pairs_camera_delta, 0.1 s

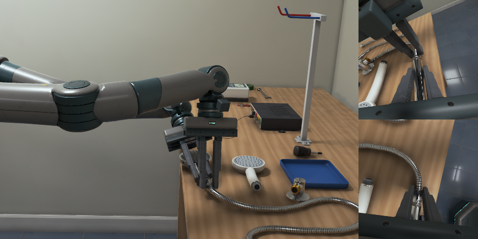R 74 160 1185, -2 100 0, -99 -2 -15, 21. L 62 146 1254, 26 73 -63, -96 28 -8, 25. Camera 529, 4 -96 -29

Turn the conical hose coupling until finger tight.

R: position x=-2 y=-3 z=+0 rotation rx=-1.3 ry=-0.6 rz=+7.0 grip=-21 | L: position x=-2 y=+0 z=+0 rotation rx=+0.0 ry=+0.6 rz=+0.4 grip=-25
